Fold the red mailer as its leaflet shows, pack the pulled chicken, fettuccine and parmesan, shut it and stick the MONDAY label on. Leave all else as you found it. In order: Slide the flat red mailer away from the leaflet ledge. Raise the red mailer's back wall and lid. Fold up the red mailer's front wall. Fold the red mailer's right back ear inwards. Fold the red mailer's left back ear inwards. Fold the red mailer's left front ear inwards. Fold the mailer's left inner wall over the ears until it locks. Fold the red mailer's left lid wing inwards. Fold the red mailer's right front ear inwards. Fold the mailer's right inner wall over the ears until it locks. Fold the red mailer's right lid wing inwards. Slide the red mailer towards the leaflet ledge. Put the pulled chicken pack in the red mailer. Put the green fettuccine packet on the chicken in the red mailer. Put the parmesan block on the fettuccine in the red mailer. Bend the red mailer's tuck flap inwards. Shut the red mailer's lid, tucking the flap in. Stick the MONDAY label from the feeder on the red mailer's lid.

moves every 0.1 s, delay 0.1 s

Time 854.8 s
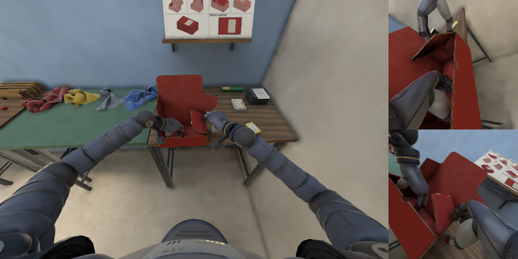C549 R514618360469584544451446568043t515519624i520579625m504575626r488575622l473577609e604607277 L474637357495599514413502451040t514480624i520427625m504424625r487423621l472421609e395599289 E501549

R495504504496477496500i502497500
R496504504496478495500i502496500 Lt501503501
R497504505495478494500i501495500e503465524
R496504504495478494500i500496499
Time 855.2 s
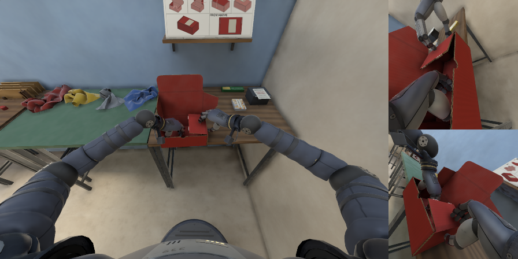C549 R513619360463588529427453550042t515519624i522577626m504575625r488575622l473577609e610589287 L474637357494599514413502451040t514480623i521425625m504424625r487423621l472421609e396599289 E501549

R494505503495477493500
R493506502495476492500i500498499
R493506502495476491500i499500500
R493507502496477489500i499501500m500499500
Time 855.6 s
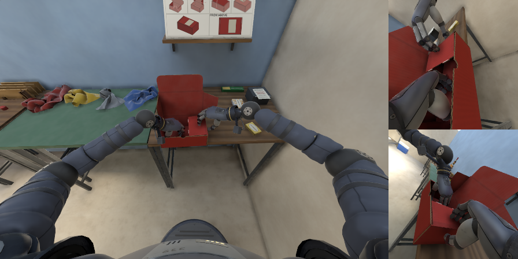C549 R512620360467594510409466522041t515519624i522573625m504575625r488575622l473577609e603587295 L474637357494599514413502451039t514480624i521425625m504424625r487423621l472421609e396599289 E501549

R493509503497482487500
R494511503497488485500
R495513503498494484500
R496515502498498484500
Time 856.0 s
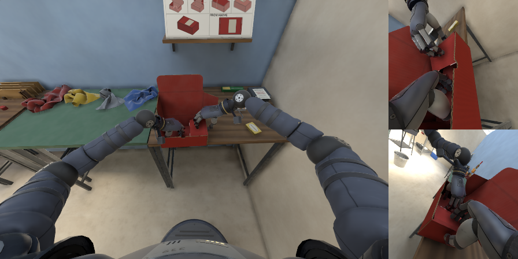C549 R510623360483599502402483505041t515519624i521574625m504575625r488575622l473577609e593582304 L474637357494599514413502451039t514479624i521425625m504424625r487423621l472421609e396599289 E501549

R497516502499500486500
R498516503499500489500
R499516503499500492500
R499516503499500494500m499499500
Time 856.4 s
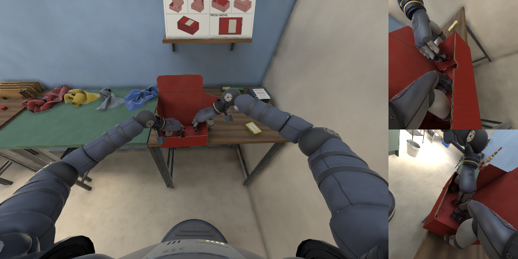C549 R510629360501600501400501504041t515519624i521574625m504575625r488575622l473577609e588580307 L474637357494599514413502451039t514479624i521425625m504424625r487423621l472421609e396599289 E501549

R499514503500500496500e496498503
R500511503
R500507503
hold
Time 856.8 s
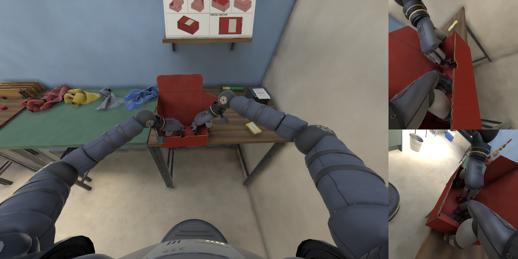C549 R510633360506600501400506504041t515519624i521574625m503575625r488575622l473577609e587580308 L474637357494599514413502451039t514479624i521425625m504424625r487423621l472421609e396599289 E501549

Rm501499501
hold
Rt500504500i500498500m501499500r500496500l500497500
R500502502t500505500i500496501m500500499r500494500l500495500
Rt500505500r500499500l500495500
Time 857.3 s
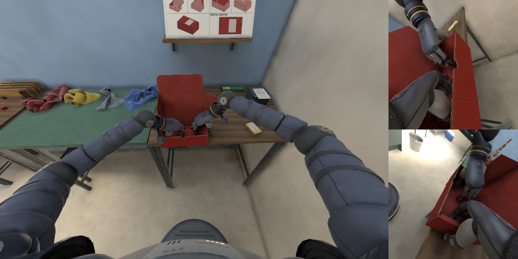C549 R510633360506600501400506504037t515521625i521572626m504575625r488573622l473573609e587580308 L474637357494599514413502451039t514479624i521425625m504424625r487423621l472421609e396599289 E501549

R501501502499500500500t500500499i500495500l500495500
R502501502t500506499m500498500r500498499
R502501502t502520495i500489497m500494499r500496499
R502501502499500500500t503532489i499482495m500491498r500495499
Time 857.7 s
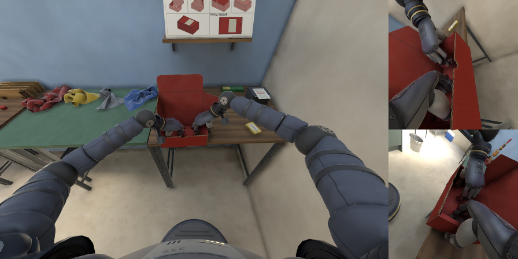C549 R511633360506600500400506504030t515526624i521569625m504572625r488572621l473569609e588580308 L474637357494599514413502451039t514479624i521425625m504424625r487423621l472421609e396599289 E501549

R501501502499500501500t504534487i499482494m500492498r500495499
R500500502t504533487i499481494m500492498r500495499
R499500501499500500500i500480494m500491498l500497500
R499500501t504531487i500480494m501491498r501495499l500495500
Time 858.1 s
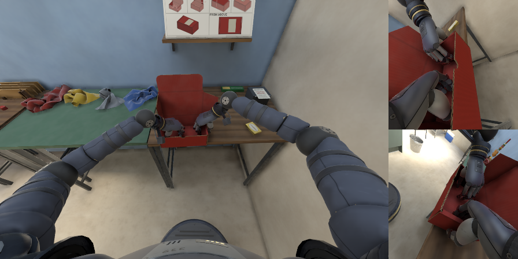C549 R512633360505600499400505504015t515534623i521562624m504565624r487567621l473568609e588580307 L474637357494599514413502451040t514480624i521426625m504424625r487423621l472421609e395599289 E501549

R497499501499500501500t504530486i499482494m501492498l500494500
R496499501499500501500r500498500l500495500
R496499501499500501500t504528487i499486495m500496499l500496500
R496498501m500496499r500498500
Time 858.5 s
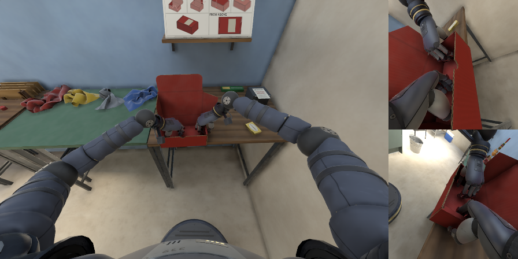C549 R513633360505600498400505505005t515539622i520557624m505560623r488564620l473562609e589580307 L474637357494599514413502451040t514480624i521426625m504424625r487423621l472421609e395599289 E501549

R497498501t505528486i500484494m500494499
R497499501499500501500t505529486m500494498r500498500l500497499
R498499501
Rm500494497r500498500
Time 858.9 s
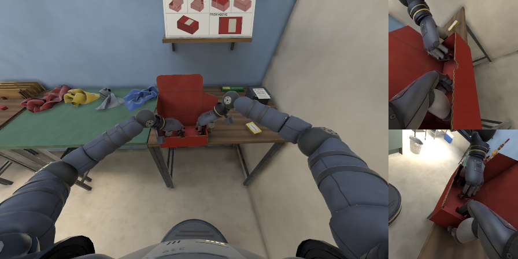C549 R514633360504600498400504505004t515539622i522557624m504560623r488562620l473562609e589580306 L474637357494599514413502451040t514480624i521426625m504424625r487423621l472421609e396599289 E501549

R498499501499500500500
Rr500498500
hold
hold
R498500502496500503500t504525487i498487494r500497499
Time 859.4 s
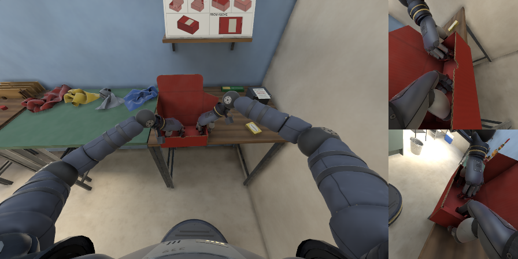C549 R514633360504600497400504504004t515539623i522557625m504560623r488562621l473562609e589580306 L474637357494599514413502451040t514480624i521426625m504424625r487423621l472421609e396599289 E501549

R498502503492500505500t503520491i498490496m500496498r500498500l501498500
R499505504488500507500t502516494i499492497m500497499r500499500
R499507505486500508500t502513495m500498499l500499500
R499510504490500506500t502511496i500494498
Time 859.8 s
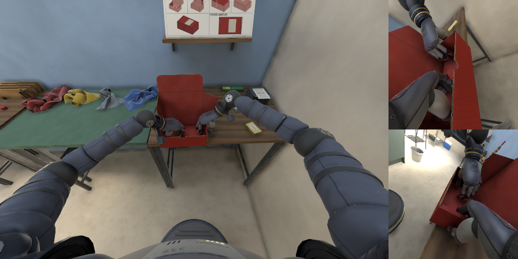C549 R514633360496599485400497504005t515539623i520557625m504559623r488561621l474562609e585583308 L474637357494599514413502451040t514480624i521426625m504424625r487423621l472421609e396599289 E501549

R499513503t502510497i500495498m500499500l499499500
R499515502t501509497
R499517502t501509497i500497499
R499518502498501499500t500508498
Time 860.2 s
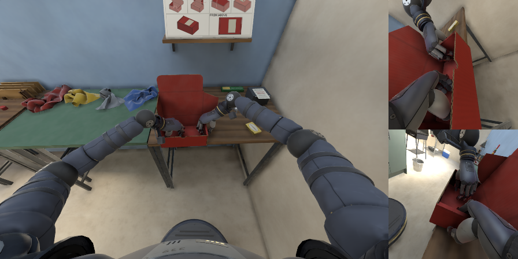C549 R513635361492598480400493504006t516537623i521556624m504559623r488561621l473562609e584584308 L474637357494599514413502451039t513479624i521425625m504424625r487423621l472421609e396599290 E501549

R500520501t501510497i500497499m500501501l500499500
R500520501
R500520501
Rt500510497m500501500l500499500
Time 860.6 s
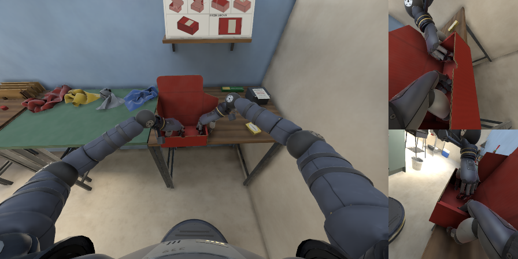C549 R513636361492598482400493504007t516536623i521556624m504560624r488561621l472561609e584585308 L474637358494599514413502451039t513479624i521425625m504424625r487423621l472421609e396600290 E501549

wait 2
Rt500505499i500499500
Rt500501500i500500501l501500500
Rt500499500i500502500m500501500r500502500l500502500
R501519500t500498499i500503499m500503500r500503500l500503500
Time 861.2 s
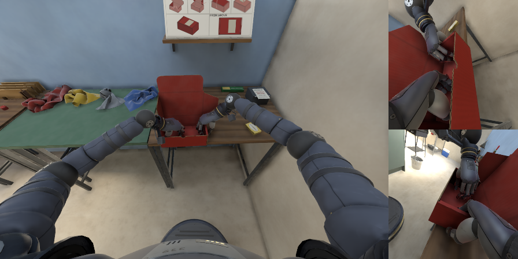C549 R513636362492598484400492504010t516534624i521557625m504561624r488561621l472561610e584585308 L474637358494599514413502451039t513479624i521425625m504424625r487423621l472421609e396600290 E501549

Rt500497499i500504499m500504500r500505500l500503500
Rt500492500i500509501m500508501r500508500l501509500
Rt499487501i500512502m500509501r500509501l501511500
Rt499491501i500510501m500507501l502511500
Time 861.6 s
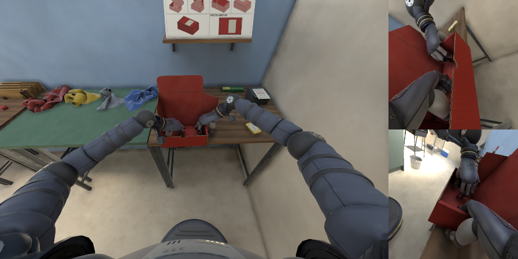C549 R513636362491598485400491504027t516526624i521566625m504569625r488570621l471570610e584586308 L474637358494599514413502451039t513479624i521425625m504424625r487423621l472421609e396600290 E501549

Ri500506500l502510499
Ri500503500r500502500l503508498
Rm500501500r500501500
Rl502502499
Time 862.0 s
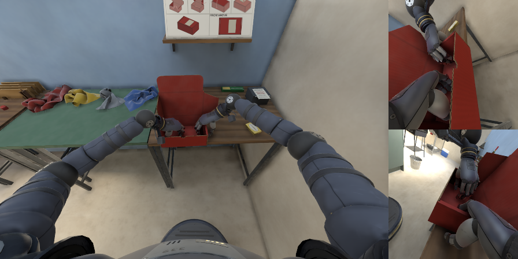C549 R513636362491598485400491504037t516521624i521572625m504573625r488573622l473581608e584586308 L474637358494599514413502451039t513479624i521425625m504424625r487423621l472421609e396600290 E501549

R502516500l502501500
R502512499494500497500l502501500
R502506499495500496500l502500500
R501497499497500495500l501498500
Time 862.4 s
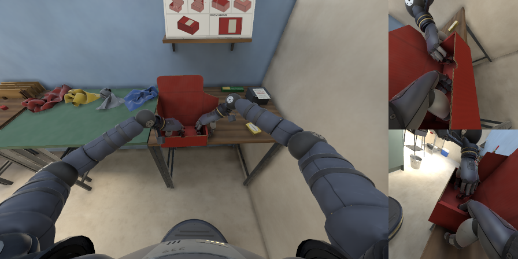C549 R513636361493598484400493504037t516521624i521572625m504573625r488573622l474581608e585585307 L474637357494599514413502451039t513479624i521425625m504424625r487423621l472421609e396599290 E501549

R500484498501501495500l500497501e508486502
R499470499505503496500l499496501e514480502
R499459500507504497500l498496501e517477500
R499452501509505497500e518474499
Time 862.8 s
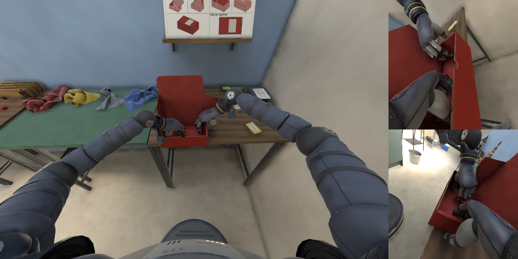C549 R514625359498600491400499508037t515521624i521572625m504573625r488573622l473577609e590578307 L474637357494599514413502451039t514480624i521425625m504424625r487423621l472421609e396599289 E501549

R508454504509506498500
R525466509506508499500
R541478513502510499500
R549484515500511500500
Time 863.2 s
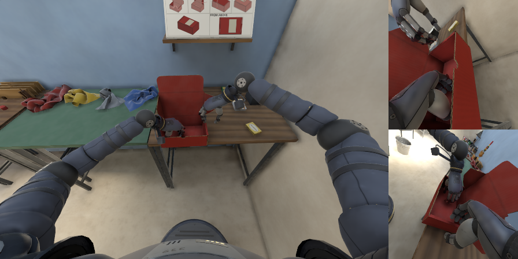C549 R523608362500600501402500519037t516521624i521573625m504573625r488573622l472576609e600570304 L474637357494599514413502451039t514479624i521425625m504424625r487423621l472421609e396599289 E501549

R547488519500512500500
R540490526500513500500e512491493
R527491537499514500500e498488504
R512493548499515500500
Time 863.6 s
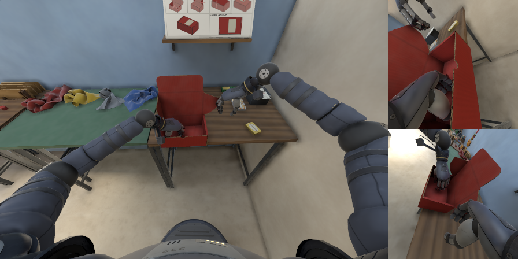C549 R540603372500600501407500538037t515521624i521573625m504573625r488573622l472576609e605566301 L474637357494599514413502451040t514480624i521426625m504424625r487423621l472421609e396599289 E501549

R498496548500515499500
R487498537500514499500
R480500521500512499500
R475502504501510500500
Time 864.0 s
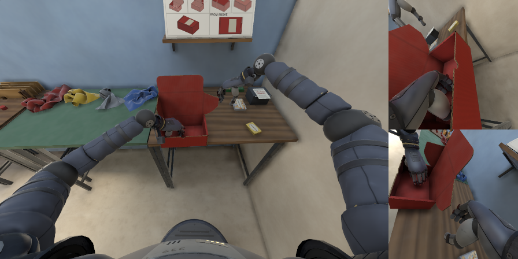C549 R536601386501600500418500557037t515521624i521573625m504573625r488573622l472576609e596563307 L474637357494599514413502451040t514480624i521426625m504424625r487423621l472421609e396599289 E501549

R479502490501508500500
R489502479500507500500
R496502473500508500500
R497504471501510502500e525498483
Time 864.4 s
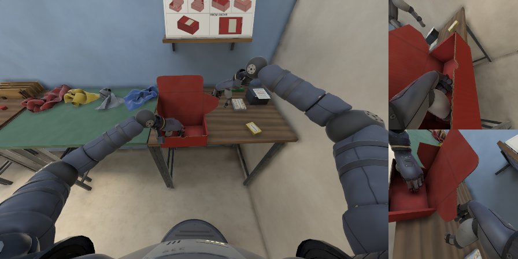C549 R532601378501600501424500565037t515521624i521573625m504573625r488573622l472576609e601564304 L474637357494599514413502451040t514480624i521426625m504424625r487423621l472421609e396599289 E501549

R493505472503512503500
R489505473505515505500
R484506476508516507500
R480507480511516509500
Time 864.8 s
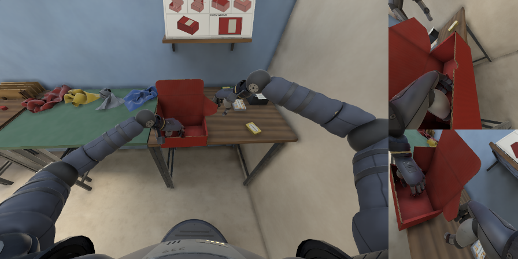C549 R528603366495599510440489579037t515521624i520573625m504573625r488573622l472576609e610565297 L474637357494599514413502451040t514480624i521426625m504424625r487423621l472421609e396599289 E501549

R477506483514516510500
R474505486515515509500
R471504491515514508500i501501500
R468503497513513507500
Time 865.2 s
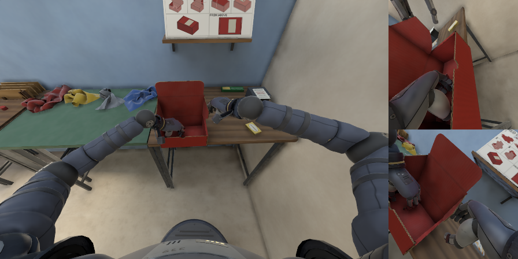C549 R518604360487593533461465585037t515521624i520573625m504573625r488573622l472576609e609575295 L474637357494599514413502451040t514480624i521426625m504424625r487423621l472421609e396599289 E501549

R467502504512511505500
R469503510512509504500
R472504516512507504500e471520512
R475505520511505503500
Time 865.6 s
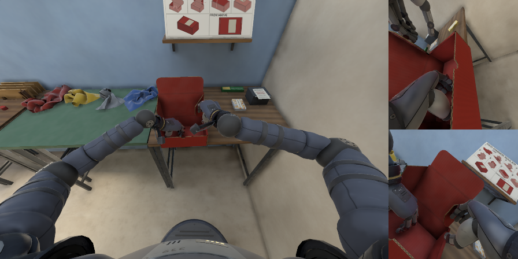C549 R505604363485585551476447581037t515521624i521573625m504573625r488573622l472576609e597585300 L474637357494599514413502451040t514480624i521426625m504424625r487423621l472421609e396599289 E501549

R480504523509503502500
R485504523506503501500i501501501
R490503520
R493503515501502500500
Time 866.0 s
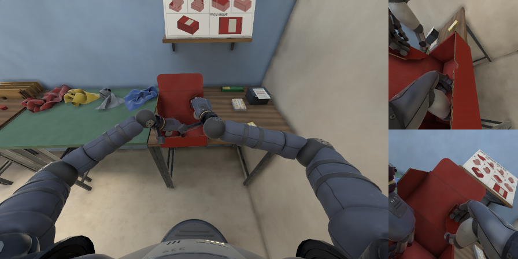C549 R499604371486579560481439577037t515521624i522573626m504572625r488573622l472576609e589589303 L474637357494599514413502451040t514480624i521426625m504424625r487423621l472421609e396599289 E501549

R497503505i499500500
R501503491499500500500
R505502477496499499500m500502501e510498495
R509501467493499498500e516496494
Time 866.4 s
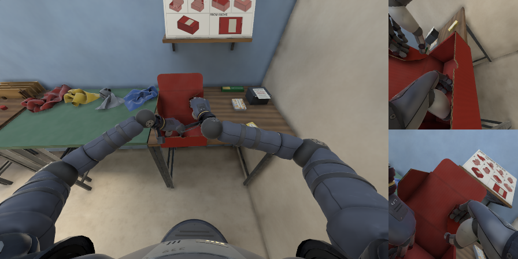C549 R500605365487581558481441578037t515521624i521573626m504574626r488573622l472576609e589590302 L474637357494599514413502451040t514480624i521426625m504424625r487423621l472421609e396600289 E501549

R517500464489497497500i500500499m500501500e522490492
R527501467485495496500m500499499e531483489
R538503475482493494500
R547507484479492493500
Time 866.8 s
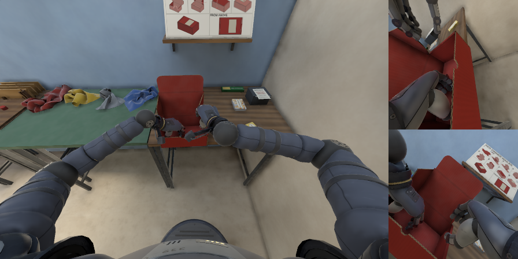C549 R510605352488590542473457586037t515521624i521573625m504573625r488573622l472576609e602584298 L474637357494599514413502451039t514480624i521425625m504424625r487423621l472421609e396599289 E501549

R551508499476494492500
R549507516475499492500
R540505525478502493500
R529505523484503495500
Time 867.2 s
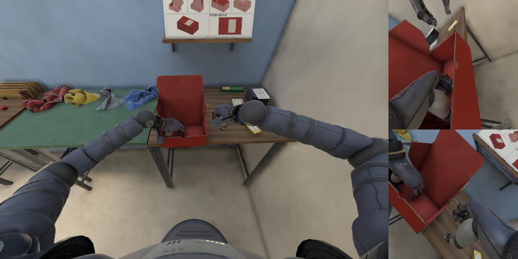C549 R531608354497600510467490594037t515521624i521573625m504573625r488573622l472576609e612573292 L474637357494599514413502451040t514480624i521426625m504424625r487423621l472421609e396599289 E501549

R517504515490502497500
R507502507495501498500
hold
hold
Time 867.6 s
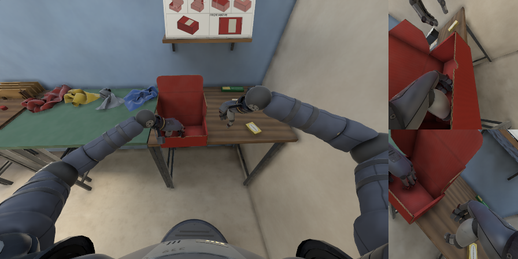C549 R536608357500600500469500595037t515521624i521573625m504573625r488573622l472576609e612571293 L474637357494599514413502451040t514480624i521426625m504424625r487423621l472421609e396599289 E501549

hold
L497509500t502499500i500504500m500503500r500509500l500509500
L497502500499499500500t502494500i500506500m500504500
L499493500498493499500t502490499i500509500m500505500
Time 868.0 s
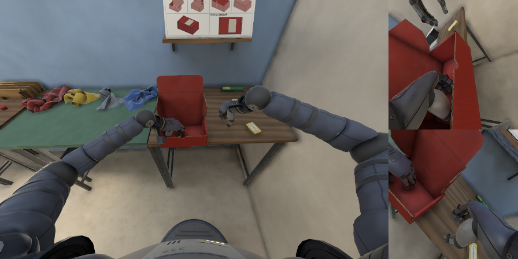C549 R535609356500600500469500595037t515521624i521573625m504573625r488573622l472576609e612571293 L474636356494599513413502451037t514478624i521426625m504427625r487430621l472428610e396599288 E501549

L502482498498486498500l500503500
L506474496498481497500t501492498i500506499m500504499r500502500l500502500
L508473496497477497500t500494499i500506499m500505500
L507479497497480498500t499503502i500500501m500503501
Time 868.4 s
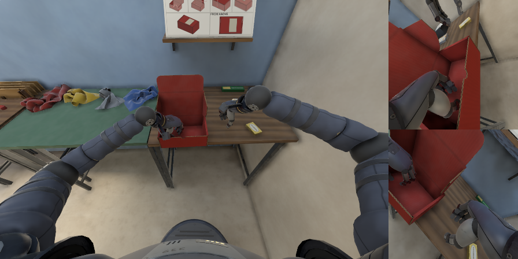C549 R535608356501600500469500595037t515521624i521573625m504573625r488573622l472576609e612571293 L476628355495600508429502430018t516467622i521437624m504432624r487433621l472431610e398599290 E501549

L504490499499490499500t499506502i500497501m500498501
Lt500499500i500501500m500501500
Lt500501500i500499500
L500499499500500500500m500502500
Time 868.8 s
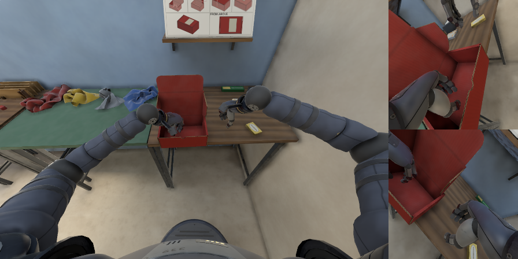C549 R535609356501600500469500595037t515521624i521573625m504573625r488573622l472576609e613571292 L477625354496600507435502424020t515470623i521436625m504433625r487434621l472431610e399599291 E501549

L502495499499495499500
L504488498498488498500t500501501
R500500500 L506482497497482498500
L507478496497478497500
